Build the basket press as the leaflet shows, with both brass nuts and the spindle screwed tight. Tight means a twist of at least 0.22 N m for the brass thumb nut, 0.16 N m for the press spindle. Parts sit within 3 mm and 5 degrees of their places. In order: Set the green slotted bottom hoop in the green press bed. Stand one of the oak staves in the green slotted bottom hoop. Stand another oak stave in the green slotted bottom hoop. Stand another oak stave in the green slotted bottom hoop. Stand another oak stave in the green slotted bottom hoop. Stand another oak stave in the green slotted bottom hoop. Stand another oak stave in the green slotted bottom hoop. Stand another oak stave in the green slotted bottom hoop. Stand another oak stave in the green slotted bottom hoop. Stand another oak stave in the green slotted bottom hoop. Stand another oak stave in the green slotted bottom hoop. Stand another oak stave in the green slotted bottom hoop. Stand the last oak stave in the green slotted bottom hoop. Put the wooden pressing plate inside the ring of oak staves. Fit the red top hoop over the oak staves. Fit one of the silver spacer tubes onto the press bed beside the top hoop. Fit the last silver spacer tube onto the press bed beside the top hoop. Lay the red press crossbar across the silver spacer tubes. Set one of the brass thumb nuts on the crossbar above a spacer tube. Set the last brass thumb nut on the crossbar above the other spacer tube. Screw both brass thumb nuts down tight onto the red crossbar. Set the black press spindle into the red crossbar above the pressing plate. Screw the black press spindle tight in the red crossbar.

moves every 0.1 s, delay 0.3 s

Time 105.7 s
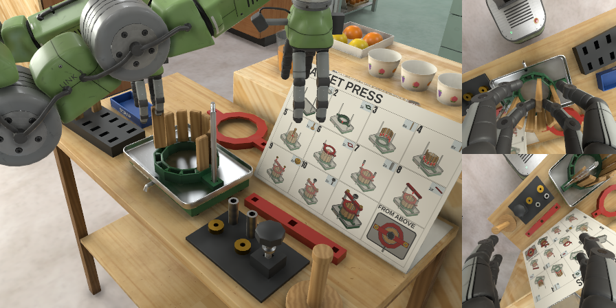C536 R528600431500600501497499600126t518426647i518574647m482574647r482426647e462562399 L456636478498600501471499596053t518534647i518466647m482489648r482511648e383589458

L510513491
L502510497
hold
hold
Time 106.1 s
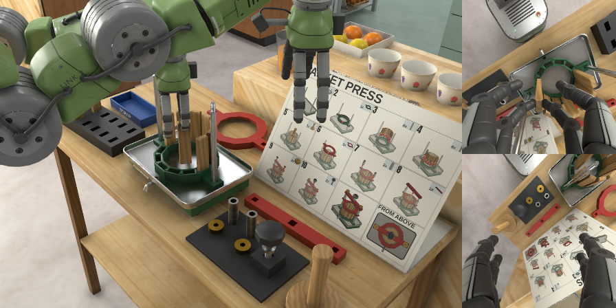C536 R528600431500600501497499600126t518426647i518574647m482574647r482426647e462562399 L470638466499600501483499599053t518534647i518466647m482489648r482511648e394587456

hold
hold
hold
hold
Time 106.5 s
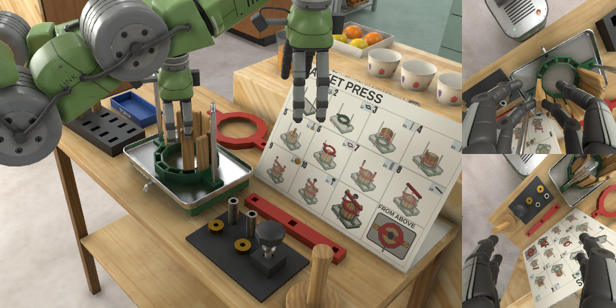C536 R528600431500600501497499600126t518426647i518574647m482574647r482426647e462562399 L470641465500600500484500599053t518534647i518466647m482489648r482511648e394589455

L498499501
hold
hold
hold
